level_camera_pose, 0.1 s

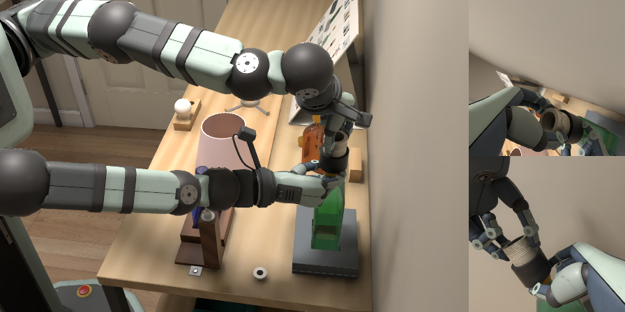R 136 557 624, 66 20 73, 74 1 -67, 14, tips 13 21 104, 13 58 105, 5 38 53, -8 36 46. L 140 498 627, 1 100 0, -54 0 -84, 32, tips 13 -16 105, 21 -60 106, 5 -61 106, -9 -33 55. Base. Camera 1545, -3 64 77, 100 5 0
R534639406566520573574501433014t500500500i500500500m500500500r500500500 L535624407501600500446500416032t500500500i500500500m500500500r500500500 B500500500

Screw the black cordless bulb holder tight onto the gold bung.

R534640406566521573574501433000t504540479i506460477 L535625407501600499432500427017t501486496i498505498m500505497r500500498
